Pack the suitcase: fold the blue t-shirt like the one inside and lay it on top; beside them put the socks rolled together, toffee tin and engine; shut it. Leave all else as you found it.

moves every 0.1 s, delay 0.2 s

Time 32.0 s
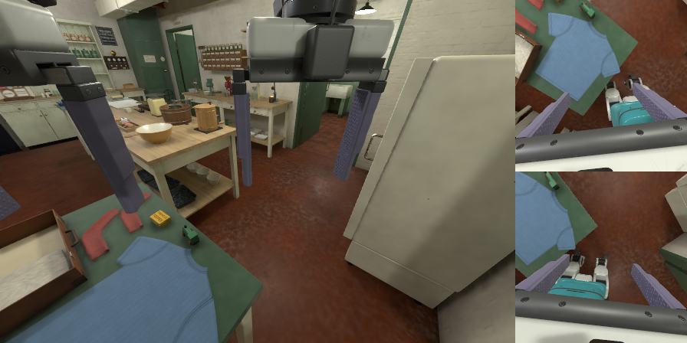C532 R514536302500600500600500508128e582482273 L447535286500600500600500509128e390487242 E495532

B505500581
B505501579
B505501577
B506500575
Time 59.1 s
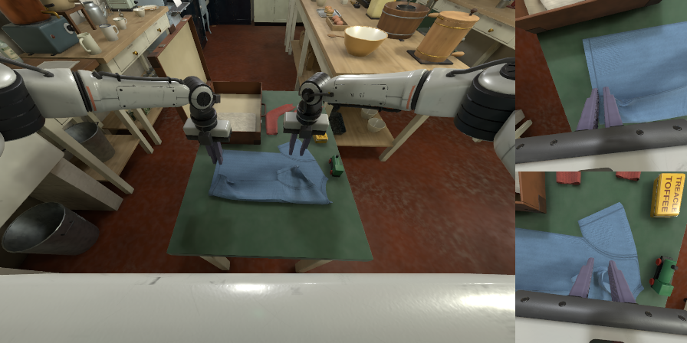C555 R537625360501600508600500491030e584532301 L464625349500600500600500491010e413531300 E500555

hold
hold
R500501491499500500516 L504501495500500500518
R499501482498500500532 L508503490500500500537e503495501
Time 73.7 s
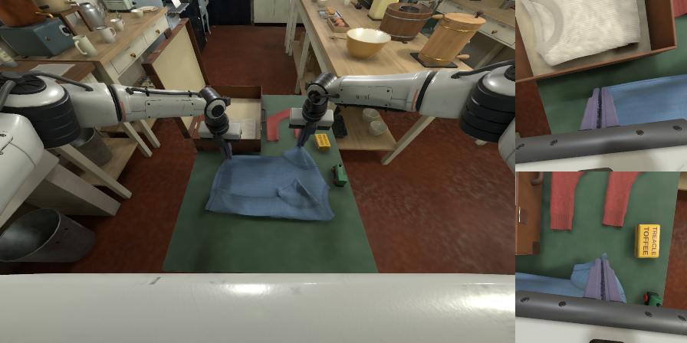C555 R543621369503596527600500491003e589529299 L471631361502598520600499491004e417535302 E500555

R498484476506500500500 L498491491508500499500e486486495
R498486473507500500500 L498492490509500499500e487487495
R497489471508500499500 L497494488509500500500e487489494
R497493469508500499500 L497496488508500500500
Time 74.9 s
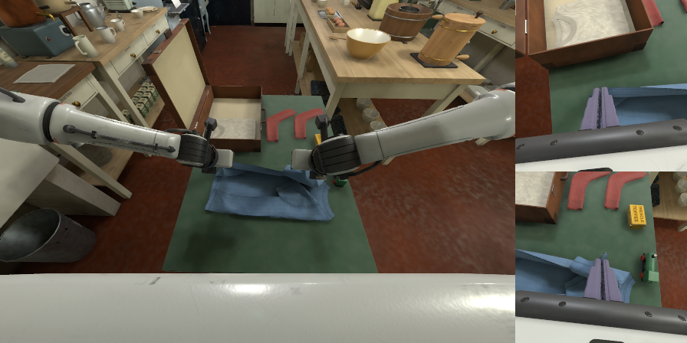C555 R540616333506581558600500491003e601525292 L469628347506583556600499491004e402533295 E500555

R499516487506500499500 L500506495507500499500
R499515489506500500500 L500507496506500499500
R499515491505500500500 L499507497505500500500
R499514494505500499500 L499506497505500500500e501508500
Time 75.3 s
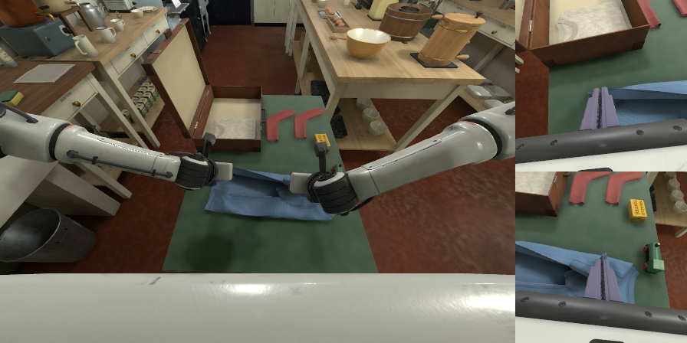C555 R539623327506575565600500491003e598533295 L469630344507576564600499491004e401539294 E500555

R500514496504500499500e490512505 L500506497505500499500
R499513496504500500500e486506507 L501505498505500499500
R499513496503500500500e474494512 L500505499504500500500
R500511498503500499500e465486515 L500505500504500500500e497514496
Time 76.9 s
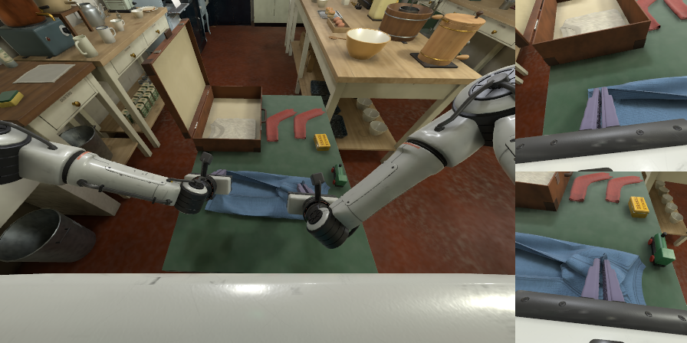C555 R539630326506569572600500491035e585534301 L466634344507569572600500491034e399546292 E500555

R501493502493500501500e515491493 L500494501494500501500
R500493501493500501500e516491493 L500493502493500500500
R500493502493500501500e514491493 L500492502493500500500
R500493502493500501500e514491493 L500493501493500501500
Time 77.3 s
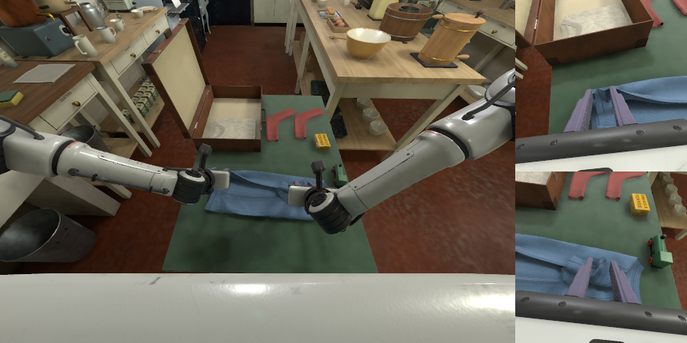C555 R539627327506575565600500491035e591529298 L466631344506575566600500491035e399541293 E500555

R500492502493500501500e513491493 L500493501492500501500
R501495504492500500500e511492494 L500494503492500501500
R501497506492500500500e508494495 L500495505492500501500
R501498507492500501500e507495495 L501496506492500501500
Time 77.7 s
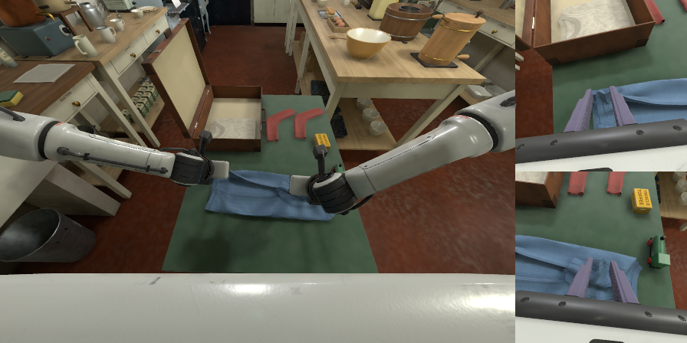C555 R539624328505583556600500491035e597525295 L466628345505582557600500491035e399534294 E500555

R501499507493500501500e509498495 L501497506492500501500
R501499507493500501500 L501497506492500501500
R500498507493500501500 L501497506493500500500
R500498507493500500500 L500498506493500500500
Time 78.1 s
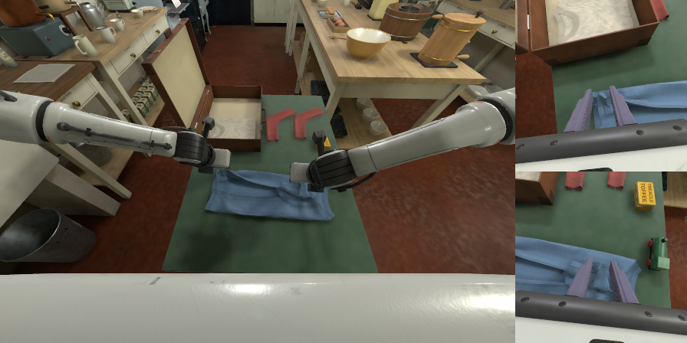C555 R539624331504589546600500491035e600524293 L466627348504589546600501491035e402529295 E500555

R500498505494500500500 L500499506493500501500
R500498505494500501500 L501498506494500501500e509492504
R501498505494500501500 L501497505494500500500
R501499504
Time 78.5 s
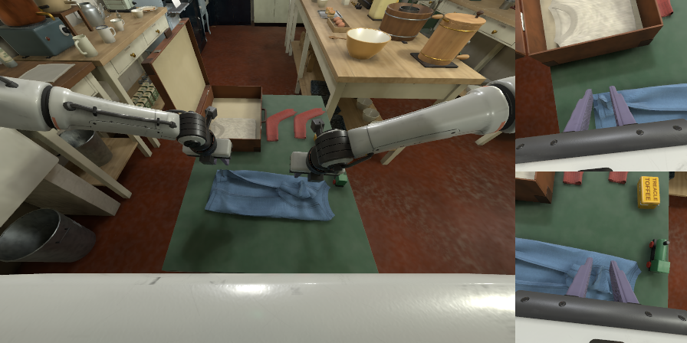C555 R540623334503593536600500491035e600521293 L467625350503593536600500490035e405526297 E500555

R500500501
hold
hold
R499503502497500500500 L501502501497500501496
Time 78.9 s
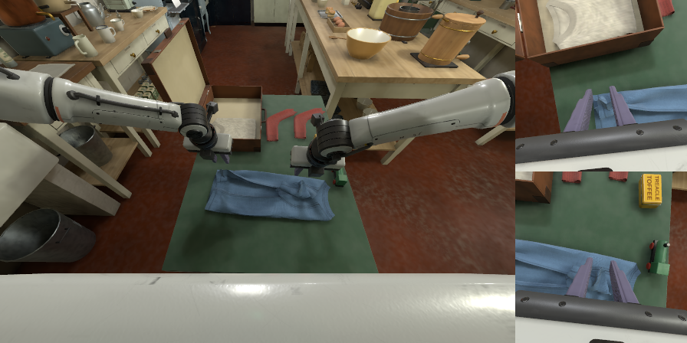C555 R540622334503594535600500491035e600521293 L467625351504594534600500491035e406526297 E500555

R496505504493500500503 L501503502494500501492
R494506506492500501500 L502504503493500501500
R493505506491500501505 L502505503493499501496
R494505506491500501500 L503505503492499501500
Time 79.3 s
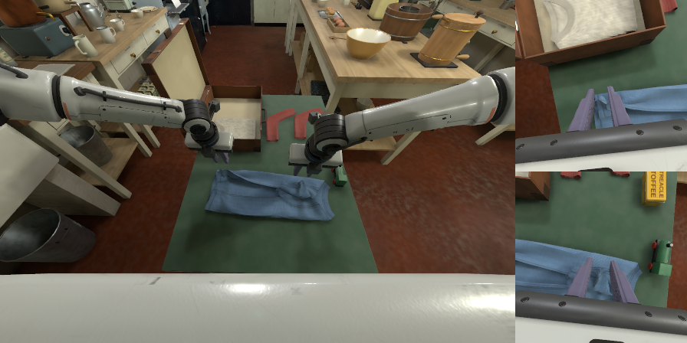C555 R538624336503596527600500491035e597522294 L467626352502596527600500491027e409527298 E500555

R494506506491500501503 L503504503492500501497
R493507506490500501500 L502506502492500501500
R494508505490500501500 L501507501492500501500
R496510503491500501500 L501509499492500500500
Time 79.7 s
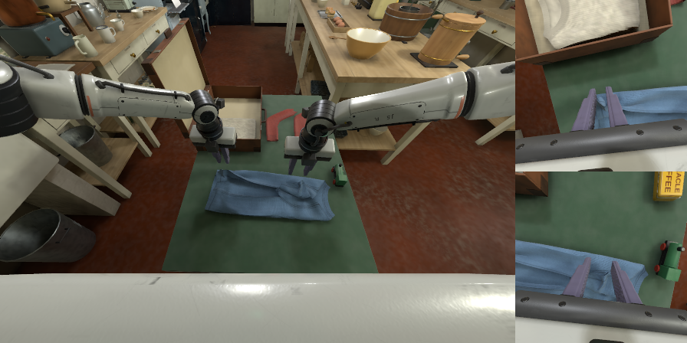C555 R535627339501599512600500491042e592525297 L468629353500599515600501491020e414530301 E500555

R498512500492500501500 L501509498492500500500
R499513499492500500500 L500509497493500501500
R499511498493500500500e490509504 L500508497494500501500
R499506495e497503501 L499505495
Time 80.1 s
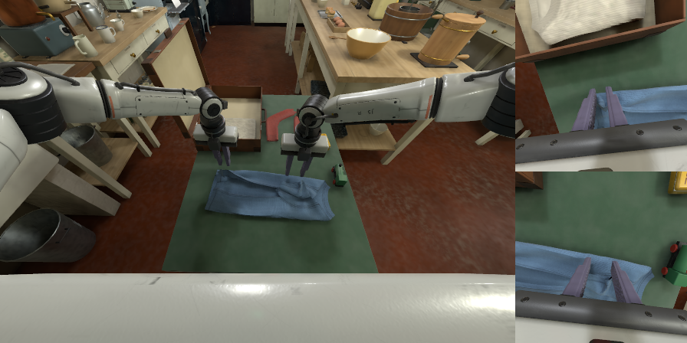C555 R534632339500600498600500491042e588531300 L469632352500600503600500491020e419535302 E500555

R499501491501500500500e504496499 L499501493e497496500
R499499490 L499500492
R499498490502500500500 L499499492
R500499489502500500500 L498501492
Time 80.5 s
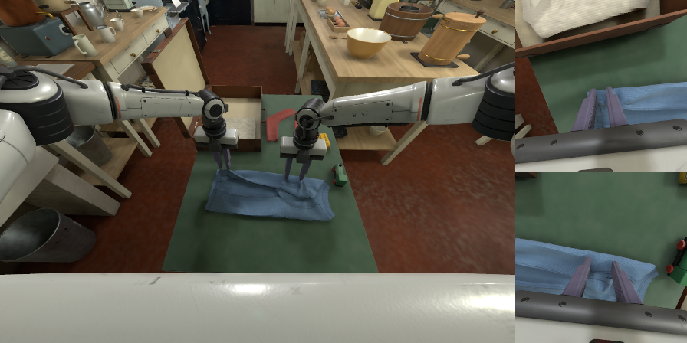C555 R533633336500600497600500491042e588531300 L468634349499600500600501491020e419535302 E500555

R500499489502500500500 L498500492
R499499489502500500500 L499500491
R499498488 L499500491
R499498488 L499500491
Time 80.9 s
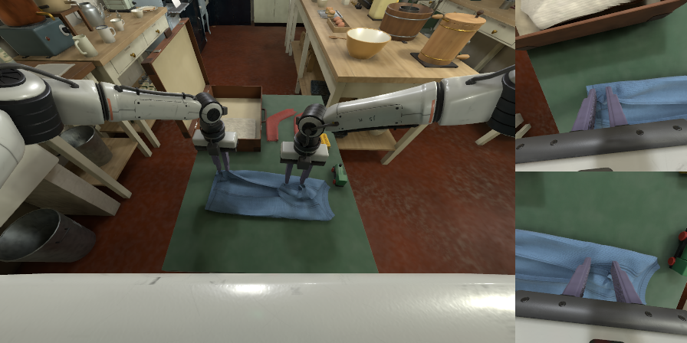C555 R533633331500600500600500491042e590528299 L468634345499600500600501491020e416534301 E500555

R500498488 L499500491
R500498487 L499500490
R500498487 L499501490
R499499487 L499501490
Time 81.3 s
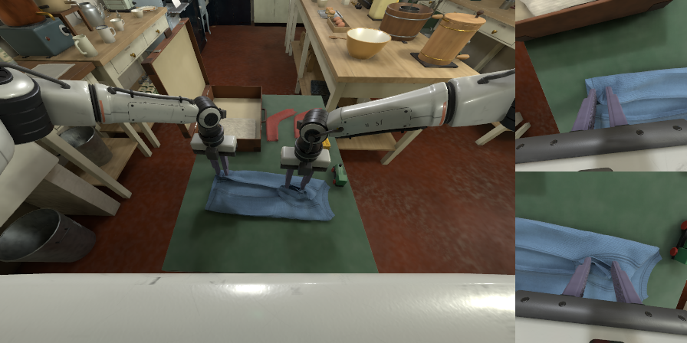C555 R533632325500600500600500491042e592527298 L467634341499600501600501491020e414533300 E500555

R499500486 L498502490
R500501486 L498502490
R500502486 L498502489e497497499
R500502486 L499503490e498496499
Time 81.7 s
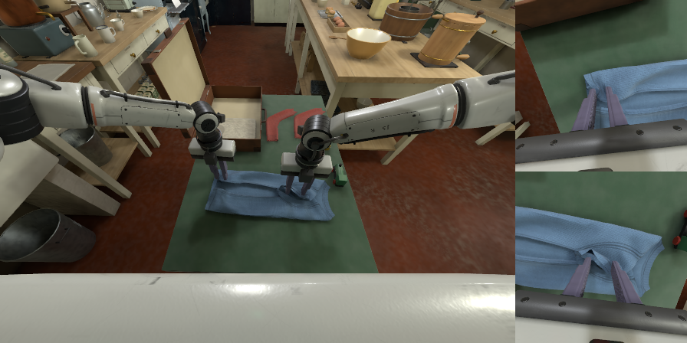C555 R533632319500600500600500491042e594526297 L467634337499600501600501491020e411532300 E500555

R500502485 L499504491
R500502485e499497500 L499503491
R499502486 L499500493
R499502486 L499496495
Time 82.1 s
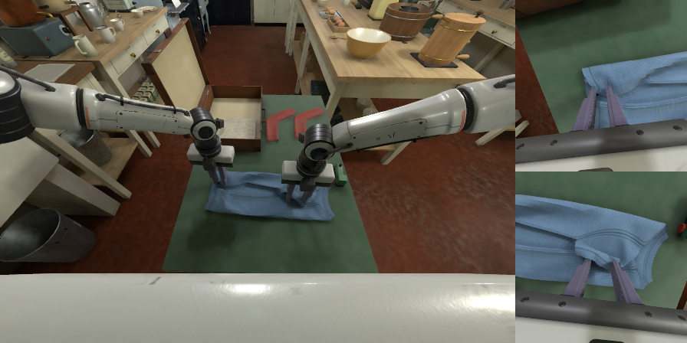C555 R533633313500600500600500491042e594526296 L466636333499600501600501491020e410532299 E500555

R499503486 L499492497
R499502486 L500490497
R499500487 L500490497
R499495490 L500490497
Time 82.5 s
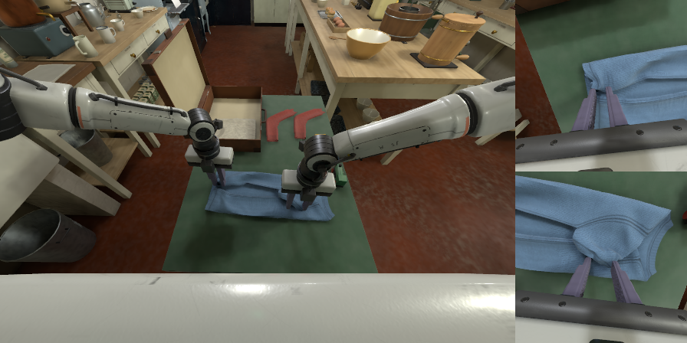C555 R532634306500600500600500491042e595526296 L466633331499600500600501491020e409530298 E500555

R500491493 L500490497
R501489494 L500490498
R501489494 L500491498
R502489495 L500491498
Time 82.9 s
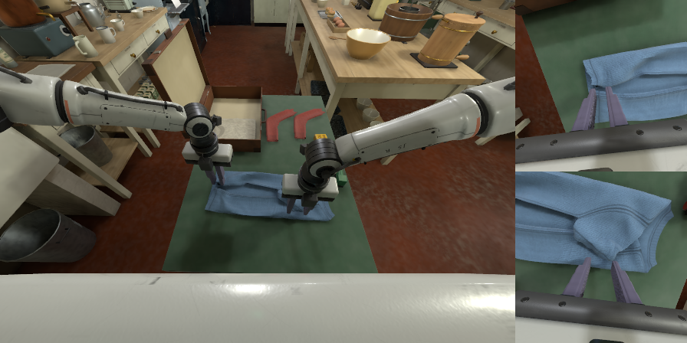C555 R532631303500600500600500491042e596524295 L466629330499600500600501491020e407527298 E500555

R504489495 L500491498
R504490496 L500491498
R504490496 L500492498
R504490496 L500492498
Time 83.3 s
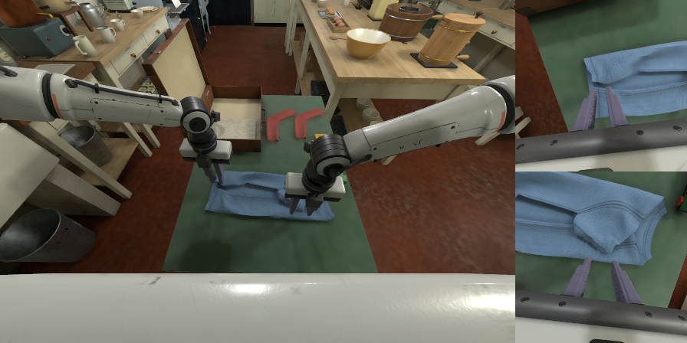C555 R534626301500600500600500491042e598521294 L466625329499600500600501491020e406525297 E500555

R504491496 L500492498
R504491496 L500492498
R503491496 L500493498
L500496499
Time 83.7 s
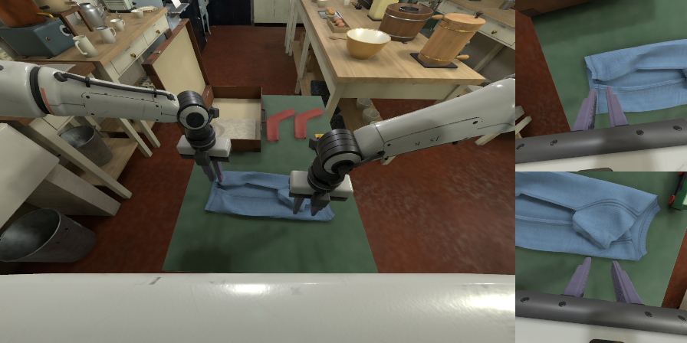C555 R535621299500600500600500491042e601519291 L466621328499600500600501491020e405524296 E500555

R501498500
hold
R500500500
R500499500500499500500 L499498500500501500503
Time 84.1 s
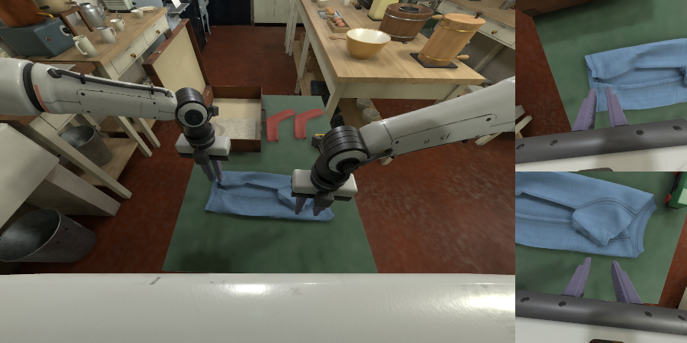C555 R536620299500600500600500491042e602518291 L466620328499600500600501491020e405523296 E500555

R502493504501496500500 L498492498501503499500
R504486509503493500500 L496486496503504499505e491489493
R505483511504492501500e508488491 L495483494503505499500e489486490
R506482512504491501500 L495482494503506499505
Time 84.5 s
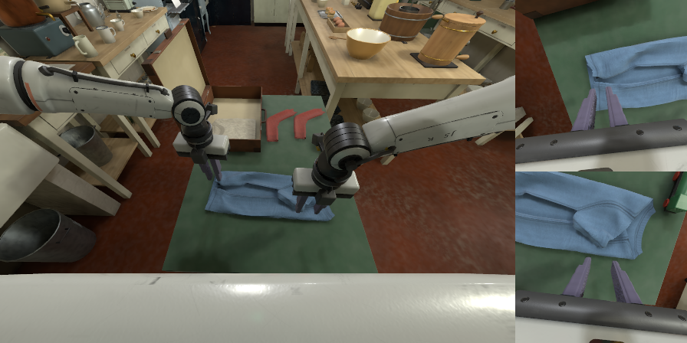C555 R537617301500600502600500496042e603516289 L465617327500600502599500487023e402521294 E500555

R506481513504490500500 L494480494504507499500
R506479514504489500500 L494479494504507499503
R507478514504489501500 L494479493504507499500
R507479514504489501500 L494479493504508499503
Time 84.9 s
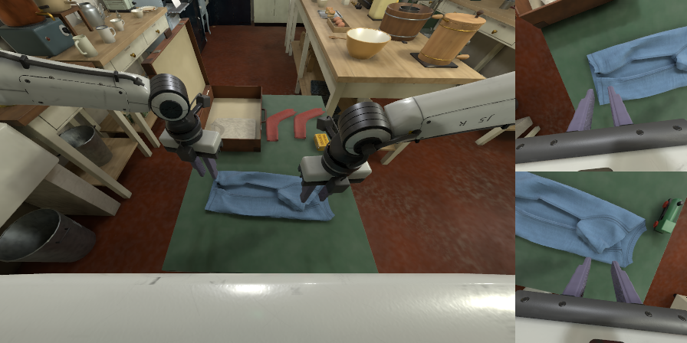C555 R540607307497600509599501514042e608511284 L462607324503600509597499476031e396515289 E500555

R506479514504489501500 L494479494503507499500
R506479514504490500500 L493479494503507499503
R506480513504491500500 L494480494504507499500
R506481512504491501497e507495489 L495481494504506499500
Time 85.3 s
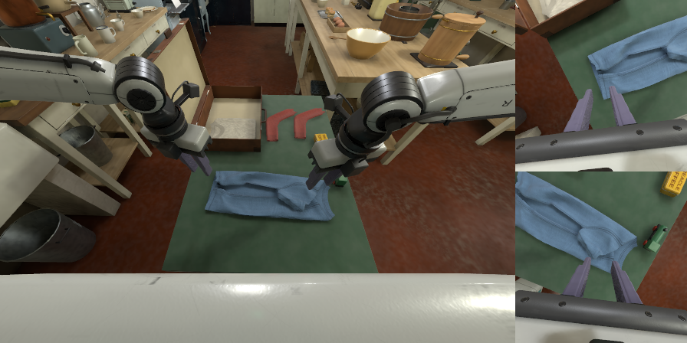C555 R543598313494599514595501530042e613509279 L459597321506599515594499465037e389512282 E500555

R505482511504491501497e507495489 L495482495503506499500
R505485510503492500500e506498492 L496484495502505499500
R503491506502495500497e504499495 L497491497501503500500
R501497502501499500497 L499497499500501500503
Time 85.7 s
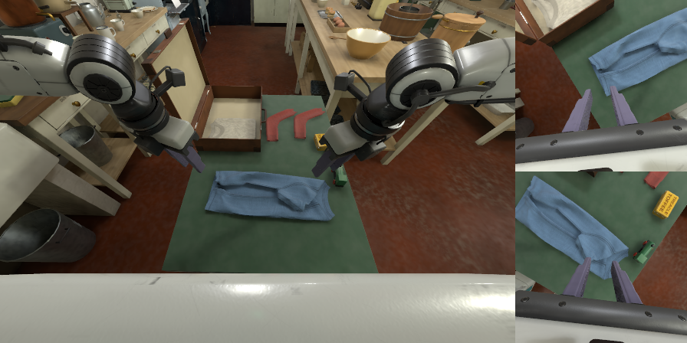C555 R545591317492598518591500541042e617507274 L457590319509598518591499458037e384511276 E500555

L500500500500500500500
hold
L500501500
hold
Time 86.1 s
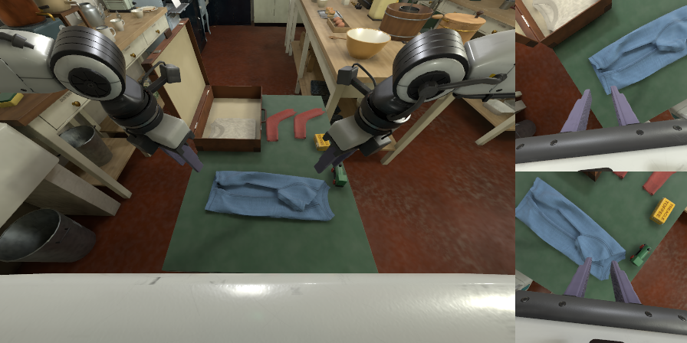C555 R545590318491598519591500542039e617507273 L457590319509598519590500457040e383511276 E500555

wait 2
B496500500
B483500500
B468500500
B456500500
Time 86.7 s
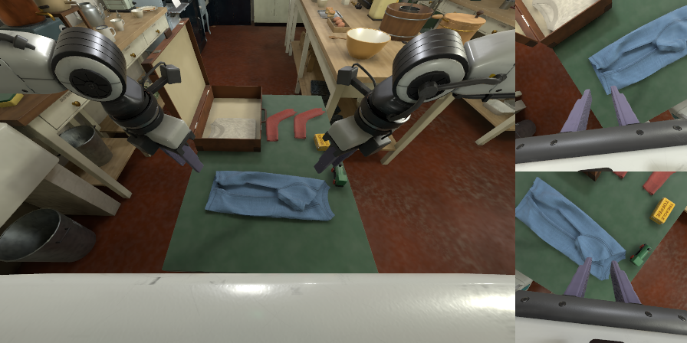C555 R545590318491598519591500542039e617507271 L457590318509598518590500457040e383511274 E500555

B451500501
R500500500 B453500501
B464500500
B480500500
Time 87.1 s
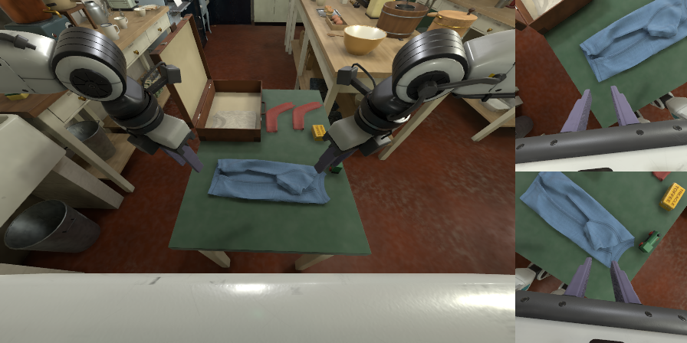C555 R545590318491598519591500542039e617507271 L457590319509598519590500457040e383511274 E500555

B495500498
B502500494
B503500487
B501500481
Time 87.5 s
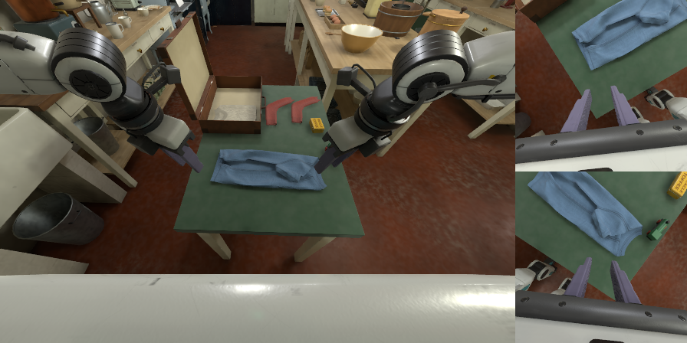C555 R545590318491598519591500542039e617507273 L457590319509598519590500457040e384511276 E500555

B500500474
L501500500 B499500468
R501500500 B499500461
B499500455
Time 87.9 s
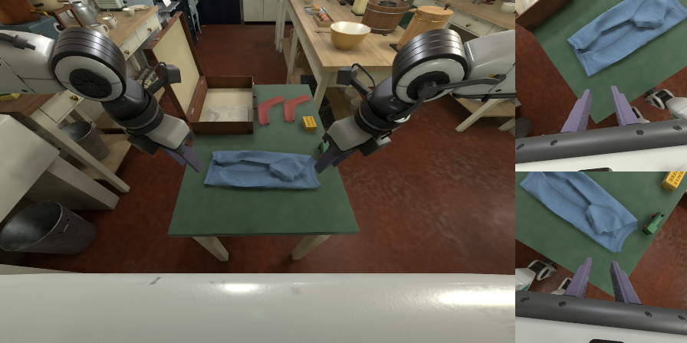C555 R545590318491598519591500542039e618507272 L457590319509598519590500457040e384511277 E500555

B500500450
B500500445
B500500440
L501500500 B500500436
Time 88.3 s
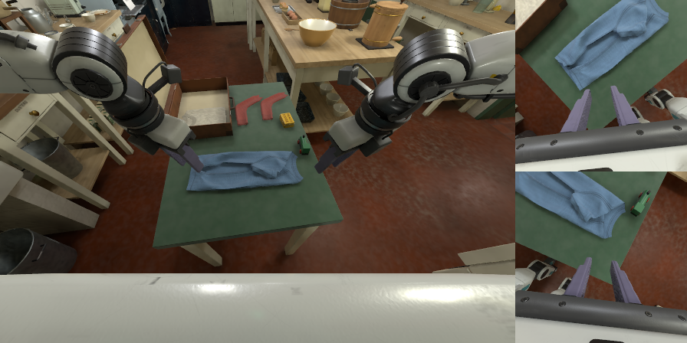C555 R545590318491598519591500542039e617507273 L457590319509598519590500457040e384511276 E500555

B500500432
B500500428
L500500500500501500500 B500500425
R501500500 B500500422
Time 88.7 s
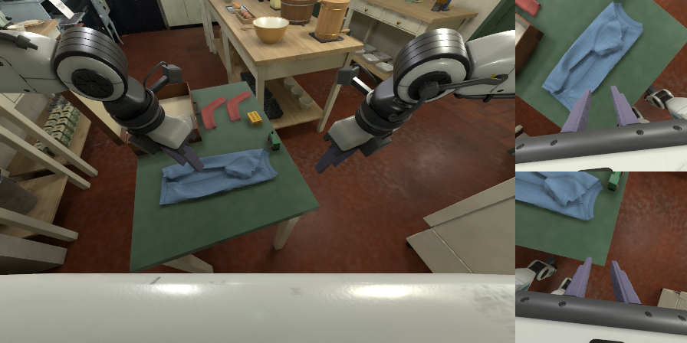C555 R545590318491598519591500542039e619507270 L457590319509598519590500457040e386511279 E500555

B500500420
B500500419
B500500418
B500500417
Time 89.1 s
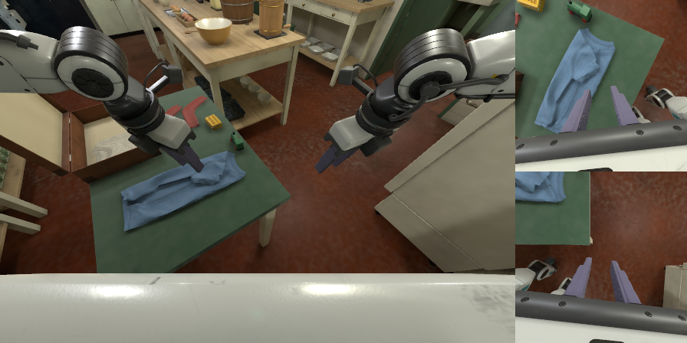C555 R545590318491598519591500542039e617507273 L457590319509598518590500457040e384511276 E500555

B500500417
B500500418
B500500419
B500500421
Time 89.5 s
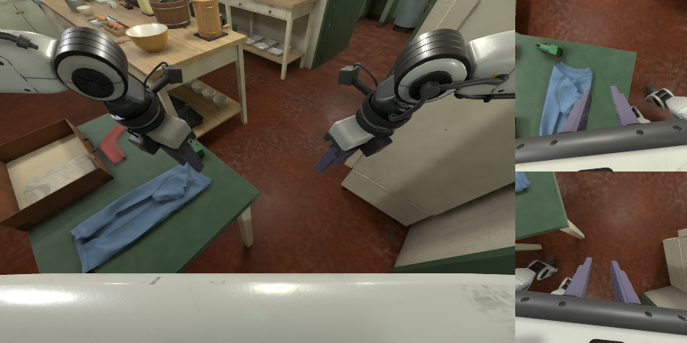C555 R545590318491598519591500542039e619507269 L457590319509598518590500457040e386511280 E500555

B500500423
B500500426
B500500429
B500500433
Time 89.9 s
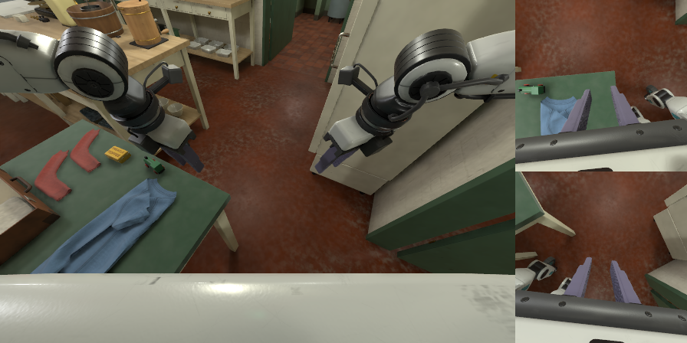C555 R545590318491598519591500542039e619507270 L457590319509598518590500457040e385511279 E500555

B500500437
B500500441
B500500446
R499500500 B500500451
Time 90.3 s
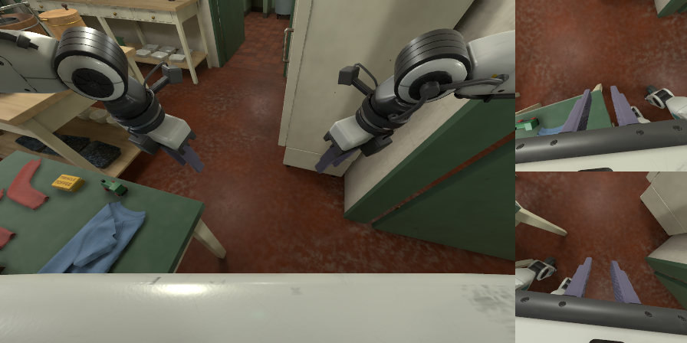C555 R545590318491598519591500542039e618507270 L457590319509598518590500457040e385511279 E500555

B500500457
L499500500 B500500463
B500500470
B500500476
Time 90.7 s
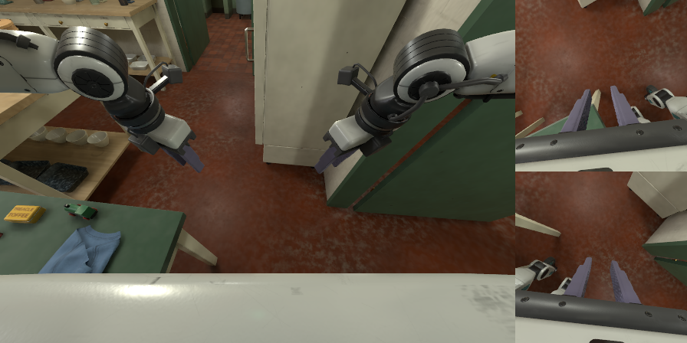C555 R545590318491598519591500542039e618507272 L457590319509598518590500457040e384511278 E500555

B500500482
R499500500 L499500500500499500500 B500500489
B501500495
B505500499
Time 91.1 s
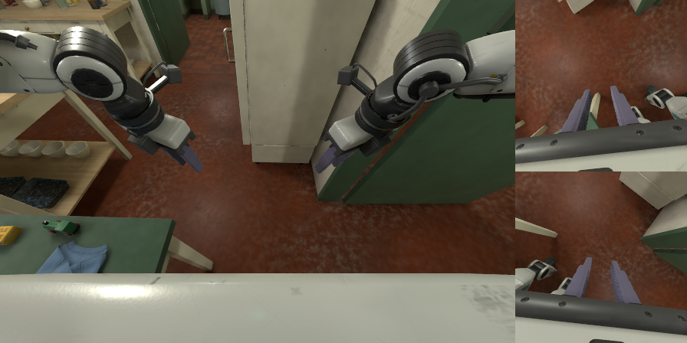C555 R545590318491598519591500542039e617507273 L457590319509598518590500457040e384511276 E500555

L500500500 B515500501
B528500501
B539500500
B548500500
